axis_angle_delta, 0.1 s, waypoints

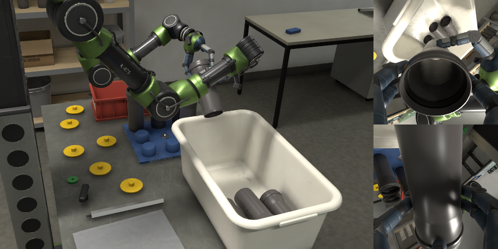R 566 4 396, -59 54 -60, -81 -40 43, 67, tips 0 -41 145, 12 43 147, -12 43 147. L 558 45 421, 1 -74 -68, 58 -55 60, 77, tips 0 48 145, 12 -46 147, -12 -46 147. Base. Camera -37 -1298 1038, 32 80 -50, 93 -35 4

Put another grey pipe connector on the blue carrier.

right position: 0.1 -0.2 0.2; gripper: 6.7; thumb: 0.0 -0.2 0.0; index: 0.0 0.2 0.0; middle: 0.0 0.2 0.0
left position: 0.0 0.1 0.1; rotation: -0.77 -0.30 0.57 0.1; gripper: 6.0; thumb: 0.0 -3.1 -0.5; index: 0.0 2.5 -0.3; middle: 0.0 2.5 -0.3
base: -0.1 0.1 0.0
